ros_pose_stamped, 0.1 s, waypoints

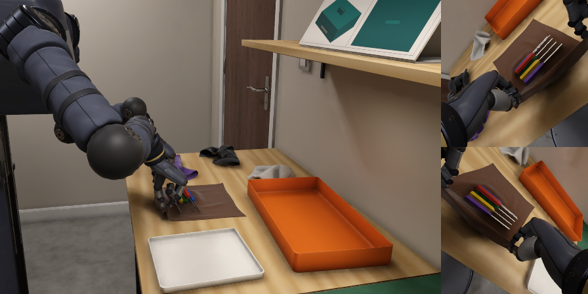R 348 -121 47, -18 -3 -98, 97 16 -19, 0, tips 16 41 123, 17 55 124, 7 45 63, -10 43 56, -22 41 50. L 342 87 47, -18 2 -98, -98 11 18, 0, tips 14 -40 125, 21 -53 126, 5 -51 126, -13 -47 121, -27 -49 109. Base. Camera 264 -1173 520, 20 94 -28, 98 -20 2
right_pose: {position: {x: 0.3478, y: -0.1206, z: 0.0470}, orientation: {x: -0.642, y: -0.761, z: 0.071, w: 0.061}}
right_gripper: {position: 0.0000}
right_thumb: {thumb_x: 0.0161, thumb_y: 0.0405, thumb_z: 0.1232}
right_index: {index_x: 0.0171, index_y: 0.0547, index_z: 0.1244}
right_middle: {middle_x: 0.0066, middle_y: 0.0446, middle_z: 0.0629}
right_ring: {ring_x: -0.0097, ring_y: 0.0427, ring_z: 0.0555}
right_little: {little_x: -0.0216, little_y: 0.0414, little_z: 0.0505}
left_pose: {position: {x: 0.3417, y: 0.0870, z: 0.0471}, orientation: {x: 0.664, y: -0.742, z: -0.068, w: 0.061}}
left_gripper: {position: 0.0000}
left_thumb: {thumb_x: 0.0145, thumb_y: -0.0404, thumb_z: 0.1251}
left_index: {index_x: 0.0209, index_y: -0.0528, index_z: 0.1260}
left_middle: {middle_x: 0.0047, middle_y: -0.0510, middle_z: 0.1264}
left_ring: {ring_x: -0.0127, ring_y: -0.0472, ring_z: 0.1212}
left_little: {little_x: -0.0271, little_y: -0.0487, little_z: 0.1087}
base: {forward: 0.0000, left: 0.0000, turn_left: 0.000}

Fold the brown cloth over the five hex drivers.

right_pose: {position: {x: 0.3568, y: -0.1214, z: 0.0532}, orientation: {x: -0.640, y: -0.757, z: 0.100, w: 0.084}}
right_thumb: {thumb_x: 0.0168, thumb_y: 0.0551, thumb_z: 0.1168}
right_index: {index_x: 0.0194, index_y: 0.0385, index_z: 0.1173}
right_middle: {middle_x: 0.0066, middle_y: 0.0447, middle_z: 0.0634}
right_ring: {ring_x: -0.0107, ring_y: 0.0426, ring_z: 0.0556}
right_little: {little_x: -0.0212, little_y: 0.0414, little_z: 0.0504}
left_pose: {position: {x: 0.3509, y: 0.0876, z: 0.0532}, orientation: {x: 0.661, y: -0.739, z: -0.095, w: 0.084}}
left_gripper: {position: 0.0005}
left_thumb: {thumb_x: 0.0172, thumb_y: -0.0633, thumb_z: 0.1161}
left_index: {index_x: 0.0198, index_y: -0.0400, index_z: 0.1208}
left_middle: {middle_x: 0.0049, middle_y: -0.0426, middle_z: 0.1221}
left_ring: {ring_x: -0.0126, ring_y: -0.0474, ring_z: 0.1216}
left_little: {little_x: -0.0271, little_y: -0.0492, little_z: 0.1092}
base: {forward: 0.0000, left: 0.0000, turn_left: 0.001}
